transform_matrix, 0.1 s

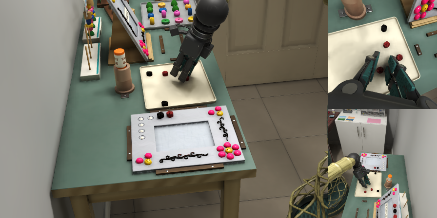R 617 -69 851, 40 -13 -91, -30 -95 0, 26. Camera 409 1018 1510, 20 -79 -58, -98 -20 -6
matrix: 0.865 -0.298 0.403 0.617 -0.269 -0.955 -0.127 -0.069 0.423 0.002 -0.906 0.851; gripper: 0.026

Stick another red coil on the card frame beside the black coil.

matrix: 0.865 -0.297 0.403 0.617 -0.269 -0.955 -0.127 -0.069 0.423 0.002 -0.906 0.851; gripper: 0.016
